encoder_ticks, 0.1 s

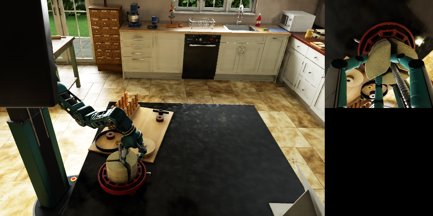R joints 25 69 51 22 -93 145, 647 -232 153, -9 -3 -100, -96 -28 10, 60, tips 0 -39 152, 33 19 152, -33 19 152. Torso joints 662. Base. Camera 977 -1010 952, -19 83 -53, 97 24 2
2334,2834,2632,2296,992,3700,60,0,-39,152,33,19,152,-33,19,152,662,0,0,2048

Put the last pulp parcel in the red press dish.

2334,2827,2640,2296,992,3700,45,0,-17,145,14,0,144,-15,2,145,662,0,0,2048
